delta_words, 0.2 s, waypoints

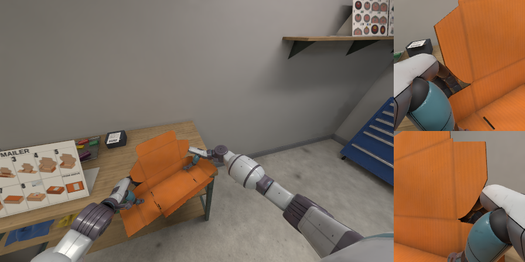R -93 655 540, -74 59 -33, -65 -49 58, 49, tips 21 25 153, 30 94 155, 6 95 154. L -288 641 351, 30 89 35, 42 21 -88, 75, tips 22 -10 153, 30 -105 155, 5 -105 155. Base. Head -15 37. Camera 1532, 0 60 80, 100 0 0

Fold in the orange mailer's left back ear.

R left 2 down 10 near 2 tipaway 1 open 16t491484500i500499500m500500500 L left 11 down 8 near 43 tipaway 4 ccw 2 tipleft 3 open 14t500507500i500494500m500492500 B500500500
